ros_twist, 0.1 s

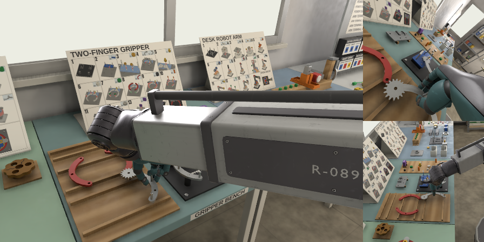R 594 179 35, 0 0 -100, 24 -97 0, 11, tips 16 34 122, 23 61 122, 6 60 123, -8 30 73, -16 30 64. Base. Camera 83 401 510, 75 -45 -48, -49 -87 5

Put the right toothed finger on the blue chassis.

twist: {linear: {x: 0.010, y: -0.062, z: 0.144}, angular: {x: 0.00, y: 0.00, z: 0.00}}
gripper: {position: 0.000}
thumb: {thumb_x: 0.000, thumb_y: 0.000, thumb_z: 0.000}
index: {index_x: -0.002, index_y: 0.012, index_z: 0.007}
middle: {middle_x: 0.000, middle_y: 0.000, middle_z: 0.000}
ring: {ring_x: 0.001, ring_y: -0.006, ring_z: -0.020}
little: {little_x: 0.005, little_y: -0.004, little_z: -0.016}
cmd_vel: {linear: {x: 0.000, y: 0.000}, angular: {z: 0.00}}
